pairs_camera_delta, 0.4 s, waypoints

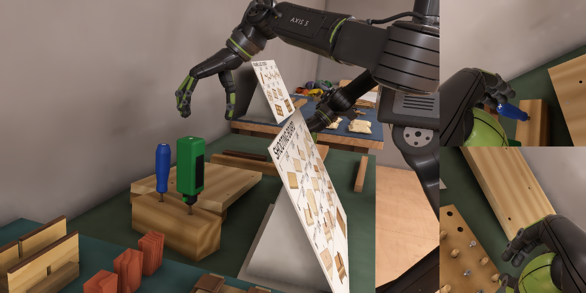R 232 39 1175, -18 95 24, -97 -12 -23, 14, tips 15 32 124, 24 60 125, 6 62 125, -10 41 63, -22 39 57. L -26 -72 823, -7 96 27, 99 10 -13, 73, tips 15 -3 124, 21 -91 126, 4 -91 125, -12 -91 122, -28 -93 108. Base. Camera 408, 7 -96 -26

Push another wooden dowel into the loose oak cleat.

R: position x=+5 y=+24 z=+9 rotation rx=+0.1 ry=+0.0 rz=-0.1 grip=-7 thumb thumb_x=+0 thumb_y=+3 thumb_z=+0 index index_x=+0 index_y=-4 index_z=+0 middle middle_x=+0 middle_y=-5 middle_z=+0 ring ring_x=+0 ring_y=-1 ring_z=+3 little little_x=+1 little_y=+0 little_z=+2 | L: position x=+0 y=+0 z=+0 rotation rx=-0.2 ry=-0.1 rz=+0.3 grip=+1 index index_x=+0 index_y=+0 index_z=+0 middle middle_x=+0 middle_y=+0 middle_z=+0 ring ring_x=+0 ring_y=+0 ring_z=+0 little little_x=+0 little_y=+0 little_z=+0 | base forward=+0 left=+0 turn_left=+0.0
